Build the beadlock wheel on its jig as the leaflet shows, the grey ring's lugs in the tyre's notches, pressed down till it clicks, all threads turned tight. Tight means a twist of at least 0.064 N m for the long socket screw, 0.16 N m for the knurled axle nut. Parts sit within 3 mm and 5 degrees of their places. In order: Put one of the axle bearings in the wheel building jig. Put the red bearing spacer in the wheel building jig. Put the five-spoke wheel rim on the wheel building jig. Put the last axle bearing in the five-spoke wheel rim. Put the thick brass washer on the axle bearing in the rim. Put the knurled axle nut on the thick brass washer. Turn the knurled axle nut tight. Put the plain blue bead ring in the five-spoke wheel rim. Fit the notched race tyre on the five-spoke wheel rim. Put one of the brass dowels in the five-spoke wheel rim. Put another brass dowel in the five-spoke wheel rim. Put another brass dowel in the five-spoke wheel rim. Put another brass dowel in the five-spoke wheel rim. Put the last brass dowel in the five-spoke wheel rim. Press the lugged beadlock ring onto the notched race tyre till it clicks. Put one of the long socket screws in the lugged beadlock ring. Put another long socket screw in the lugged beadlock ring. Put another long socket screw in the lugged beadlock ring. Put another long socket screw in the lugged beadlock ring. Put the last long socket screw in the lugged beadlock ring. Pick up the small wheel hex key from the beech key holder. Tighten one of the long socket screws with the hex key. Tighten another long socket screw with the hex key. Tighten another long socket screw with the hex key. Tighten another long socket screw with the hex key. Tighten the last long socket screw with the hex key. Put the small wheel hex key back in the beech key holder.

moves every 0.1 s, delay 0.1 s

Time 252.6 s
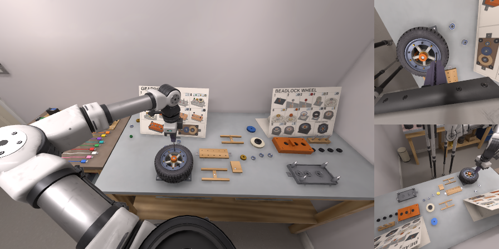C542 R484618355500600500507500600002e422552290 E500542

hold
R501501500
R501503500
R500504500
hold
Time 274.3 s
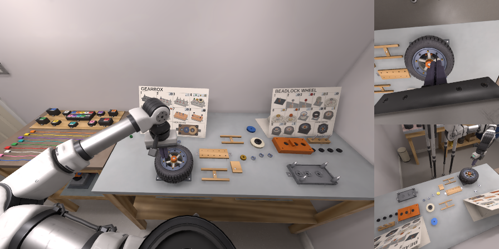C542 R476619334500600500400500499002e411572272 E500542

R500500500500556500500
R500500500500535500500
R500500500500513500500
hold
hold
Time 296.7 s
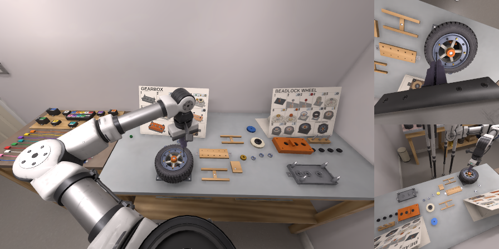C542 R495617346500600500416500446002e421568295 E500542

R500500500500441499500
R499500500500441500500
R500500500500441500500
R500500500500441500500
R500499500500441500500
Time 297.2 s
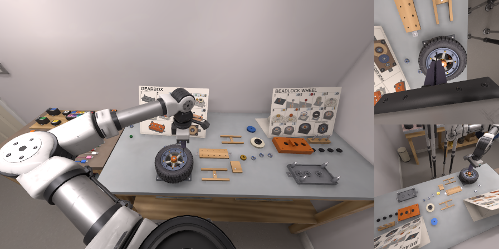C542 R495617346500600499510499400002e422560294 E500542

R500499500500441500500
R500500500500441500500
R500500500500441500500e502489497
R500500500500441500500e501497499
R500500500500441500500e500498499
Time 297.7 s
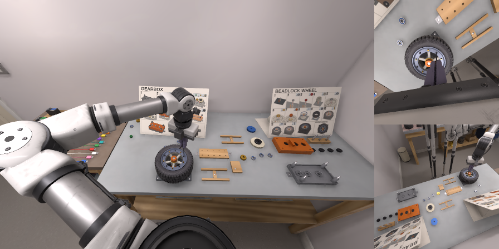C542 R495617346500600499593500463002e423551292 E500542

R500500500500441500500e499502500
R500500500500441500500
R500501500500441500500e500501500
R500500500500441501500e500502501
R500500500500441500500e500502500
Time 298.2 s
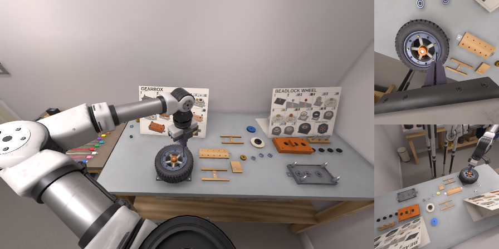C542 R495617346501600499575500566002e423551292 E500542

R500500500500445500500e499503500
R500501500500465500500
R500502500
R500504500
R501504500500500500500
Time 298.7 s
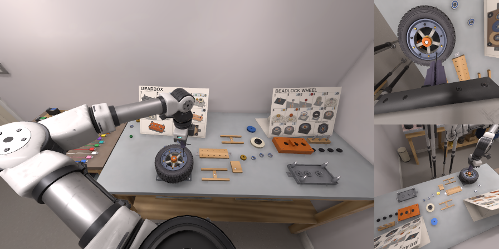C542 R495618346500600499521501598002e423552292 E500542

R500503500
hold
hold
R500501500500525500500
R500501500500549500500
R500501500500559500500e496521505
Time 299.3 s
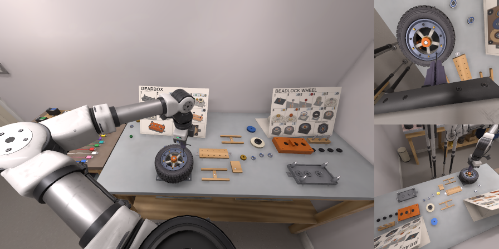C542 R495618346500600499534500594002e423553292 E500542

R500501500500560500500
R500501500500560500500
R500501500500560500500
R500501500500560500500
R500501500499561499500e499518504
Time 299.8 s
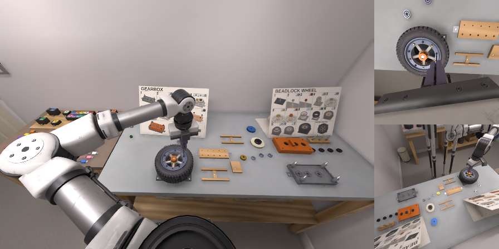C542 R495619346500600499599500513002e422562294 E500542

R500501500499561500500
R500501500500560500500
R500501500500560499500
R500501500500560499500
R500501500500560500500
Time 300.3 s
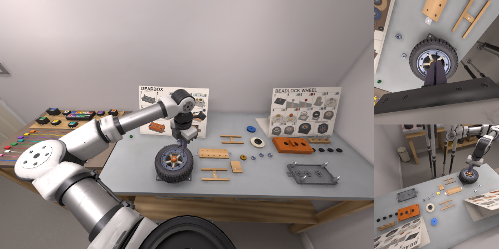C542 R495618346500600499556500417002e421570296 E500542

R500501500500560500500e501502501
R500501500500560500500e500497499
R500501500500560500500
R500501500500560500500
R500501500499560500500e500504501
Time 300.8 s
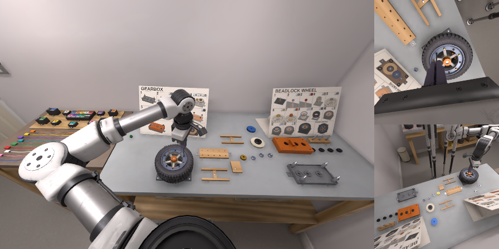C542 R495618346500600500451500413002e421572296 E500542

R500501500499560500500e500493499
R500501500500560500500
R500501500500560500500
R500501500500559500500
R500501500500559500500
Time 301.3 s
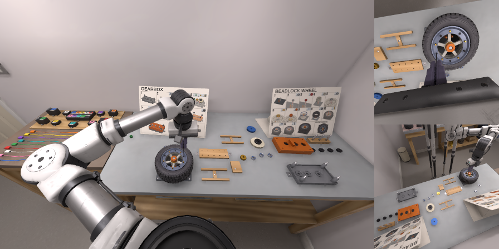C542 R495619346500600500400500506002e421573296 E500542

R500501500500556500500
R500501500500535500500
R500501500500513500500
hold
hold
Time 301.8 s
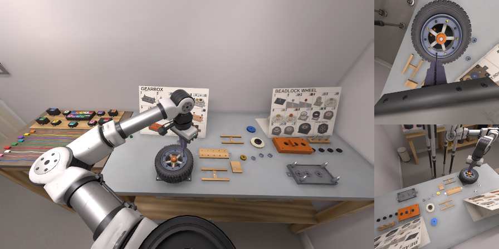C542 R495619346500600500431500572002e421577297 E500542

R500498500500497500500
R500496500500490500500
R500496500500471500500
R500498500500452500500
R500500500500443500500
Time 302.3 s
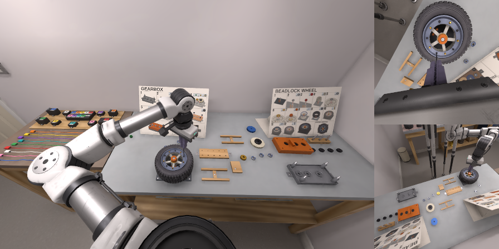C542 R495617346500600500418500558002e421575297 E500542

R499500500500441500500
R500500500500441500500
R500500500500441500500
R500500500500441500500
R500500500500441499500
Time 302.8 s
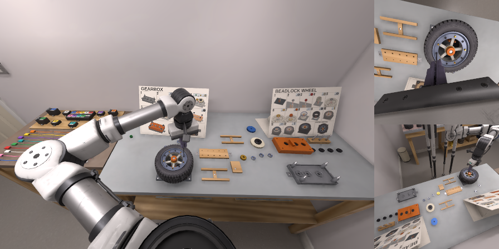C542 R495618346499600500411499455002e421568296 E500542

R500500500500441499500
R500500500500441500500
R500500500500441500500
R500500500500441500500
R500499500500441500500
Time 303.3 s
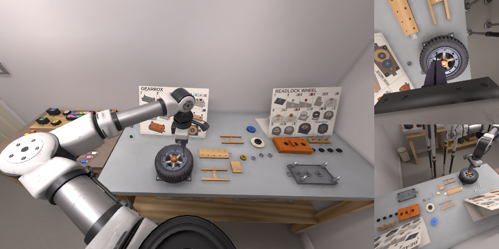C542 R495618346500600499499499400002e422560294 E500542

R500499500500441500500
R500500500500441500500
R500500500500441500500
R500500500500441500500e501497499
R500500500500441500500e500501500
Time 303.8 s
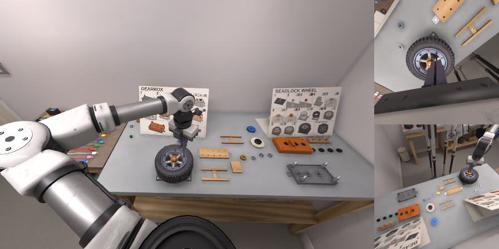C542 R495617346500600499588499453002e424551292 E500542

R500500500500441500500e499504501
R500500500500441500500e500501500
R500500500500441500500e500501500
R500500500500441501500e499501500
R500500500500441500500
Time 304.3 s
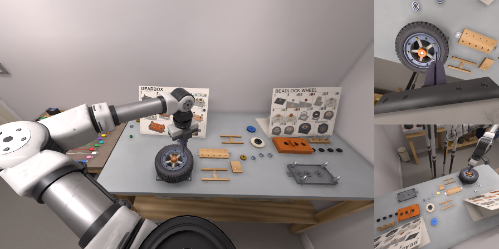C542 R495617346501600499582500557002e423551292 E500542

R500501500500445500500e499502500
R500501500500466500500e498509502
R500503500500488500500
R500503500
R500503500
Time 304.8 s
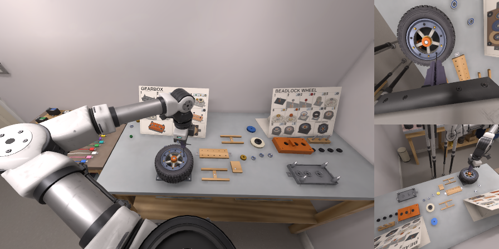C542 R495618346501600500522500598002e423553292 E500542

R500503500500500500500
hold
hold
R500502500500524500500
R500501500500549500500e498517505
R500501500500559500500
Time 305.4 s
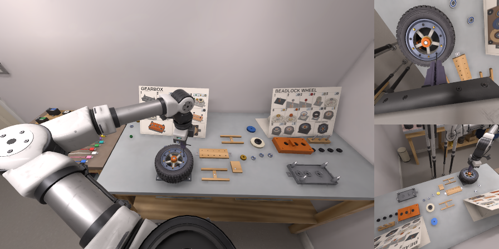C542 R495618346501600500534500594002e423554292 E500542

R500501500500560500500
R500501500500560500500
R500501501500560500500
R500501501500561500500e498519504
R500501500500561500500
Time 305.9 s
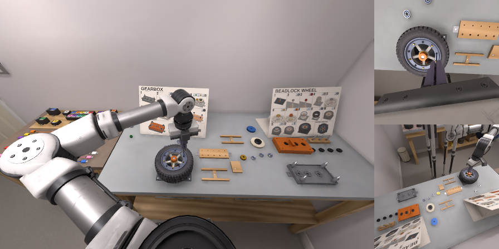C542 R495618346500600499599500513002e421563294 E500542

R500501500500560500500
R500501500500560500500
R500501500500560500500
R500501500499560500500
R500501500499560500500
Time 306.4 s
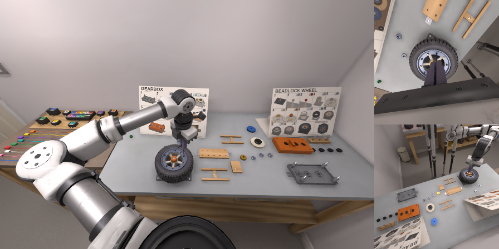C542 R495619346499600500556500417002e421570296 E500542

R500501500500561500500e500498499
R500501500500561499500
R500501500500560500500
R500501500499560500500
R500501500499560500500e500494499
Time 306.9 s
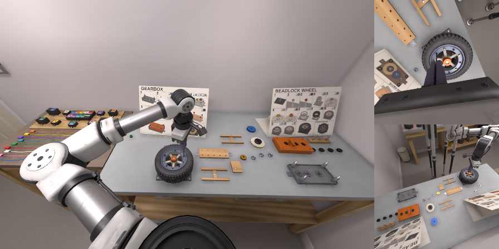C542 R495618346500600500451500413002e421572296 E500542

R500501500500560500500
R500501500500560500500e498502499
R500501500500560500500
R500501500500560500500
R500501500500559500500
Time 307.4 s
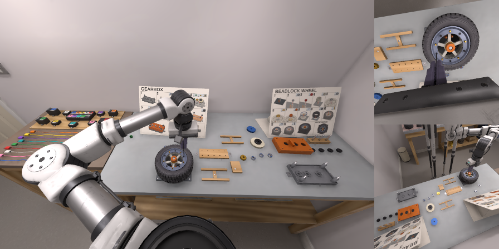C542 R495619346500600500400500505002e421574296 E500542

R500501500500555500500
R500501500500535500500
R500501500500513500500
hold
hold
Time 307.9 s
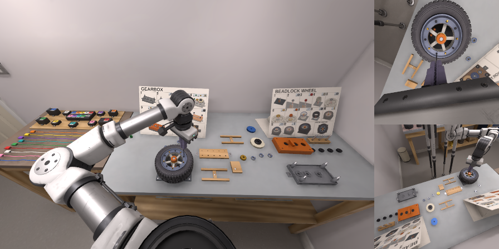C542 R495619346500600500431500572002e421577297 E500542

R500498501500497500500
R500496501500490500500
R500496500500471500500
R500498500500452500500e499477495
R500500500500443500500e499470493
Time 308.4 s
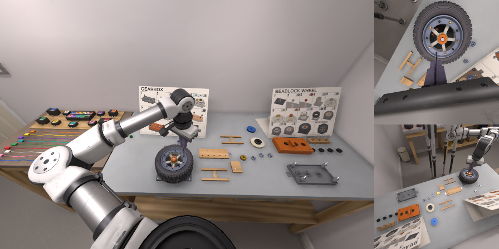C542 R495618346500600500418500557002e421575297 E500542

R500500500500442500500
R500500500500441500500
R500500500500441500500
R500499500500441500500
R500500500500441500500
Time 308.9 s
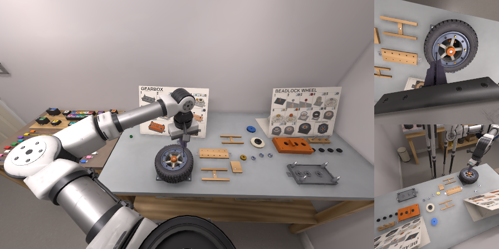C542 R495618346500600500411499455002e421563294 E500542

R500500500500441500500e501491498
R500500500500441500500
R500500500500441500500
R500500500501441500500
R500500500501441500500
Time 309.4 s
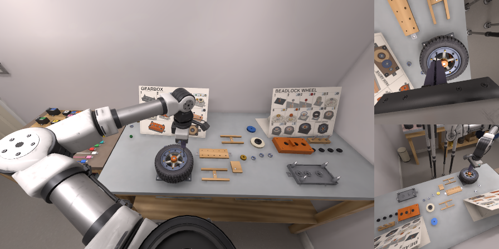C542 R495618346500600499499499400002e423556293 E500542

R500500500500441500500e503485496
R500500500500441500500e501494498
R500500500500441500500e498506501
R500499500500441500500
R500500500500441500500e500500500
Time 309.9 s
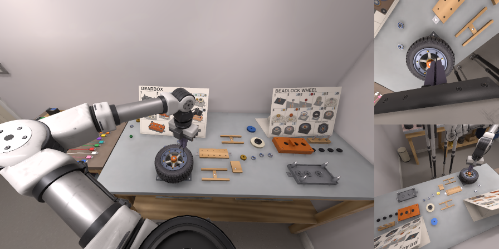C542 R495617346500600499588500453002e423552292 E500542

R500500500500441500500e499503500
R500500500500441500500
R500500500500441500500e500500500
R500500500500441500500e500501500
R500500500500441500500e499505501
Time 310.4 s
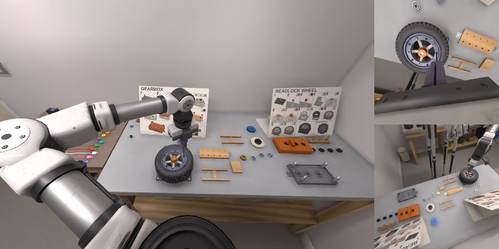C542 R495618346501600499582500557002e424551292 E500542

R500500500500445501500e498503500
R500501500500466500500
R500503500500488500500
R500504500500498500500
R500504500
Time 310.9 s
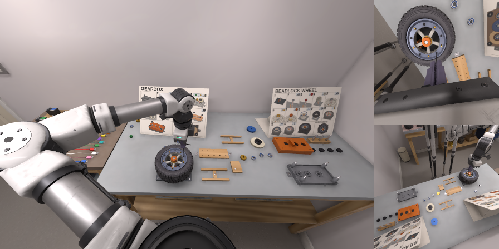C542 R495618346501600499522500598002e423552292 E500542

R500503500500500500500
hold
hold
R500501500500525500500
R500501500500549500500
R500501501500559500500
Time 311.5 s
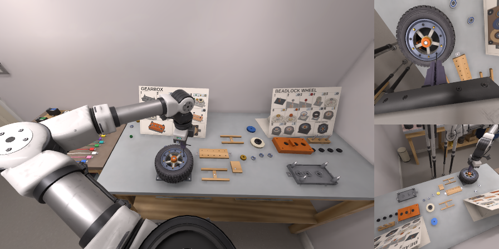C542 R495619346500600499534500594002e423553292 E500542

R500501501500560500500
R500501500500560500500e497519504
R500501500500560500500
R500501500500561499500
R500501501500561499500
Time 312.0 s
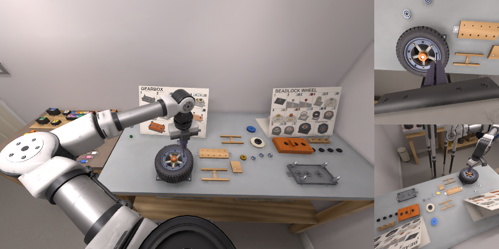C542 R495619346500600499599500513002e422562294 E500542

R500501501500561500500
R500501500500560500500e500516504
R500501500500560500500
R500501500500561499500
R500501500500561499500
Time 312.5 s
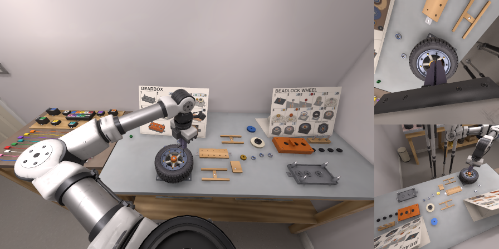C542 R495619346499600499556500417002e421569296 E500542

R500501500500560500500
R500501500500560500500e500496499
R500501500500560500500
R500501500500560500500
R500501500500561500500
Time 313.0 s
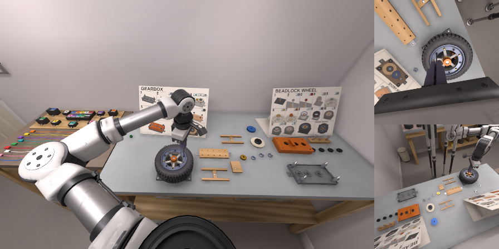C542 R495619346500600500451500413002e421571296 E500542

R500501500500561500500e500502500
R500501500500560500500e500491498
R500501500500559500500
R500501500500559500500
R500501501500560500500
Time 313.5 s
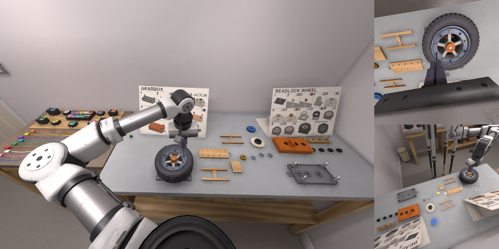C542 R495619346500600500400500505002e421572296 E500542

R500501501500556500500
R500501500500535500500
R500501500500513500500
hold
hold
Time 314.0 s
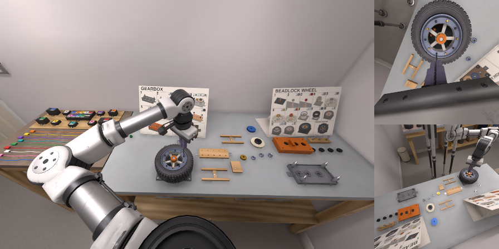C542 R495619346500600500431501572002e421576297 E500542

R500498500500497500500
R500496500500490500500
R500496500500471500500
R500498500500452500500
R499500500500443500500
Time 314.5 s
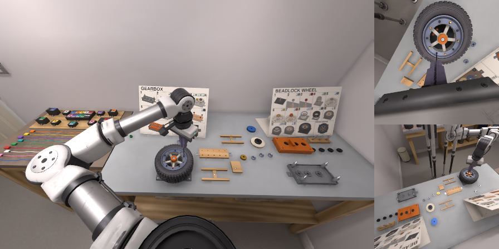C542 R495617346500600500418501557002e421574297 E500542

R499500500500441500500
R500500500500441500500
R501500500500441500500
R500500500500441500500
R500500500500441500500
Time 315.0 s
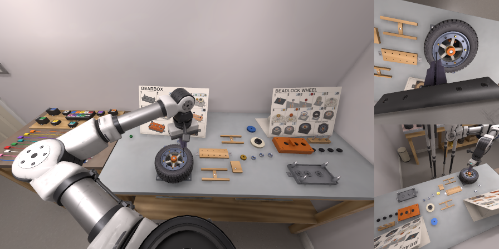C542 R495617346500600500411500455002e421567295 E500542

R500500500500441500500
R500500500500441500500
R500500500500441500500
R500500500500441500500
R500500500500442500500
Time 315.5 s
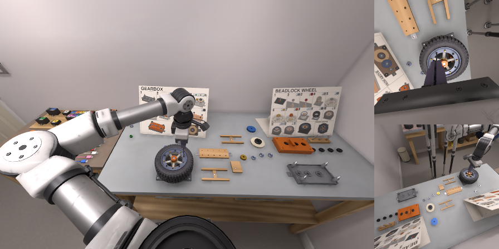C542 R495618346500600499499499400002e422559294 E500542

R500500500500442500500
R500499500501441500500
R500499500500441500500e501494498
R500500500500441500500e499501500
R500501501500441500500e501496500
